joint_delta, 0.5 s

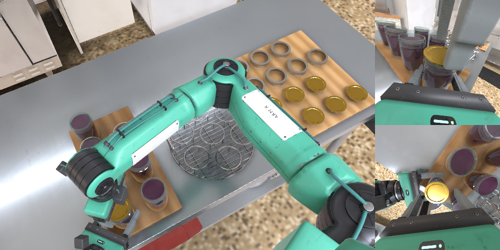R joints 82 21 -81 110 85 -99 -120, 488 -12 132, 0 0 -100, 46 -89 0, 85. L joints 36 42 -66 119 -120 18 -11, 491 -21 52, 33 -92 -24, -94 -34 0, 65. Torso joints 666. Base. Camera 194 31 882, 35 -38 -86, -75 -66 -2

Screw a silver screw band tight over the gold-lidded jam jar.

R552652522577574488562500 L500500504503497505504485 T498 B500500500
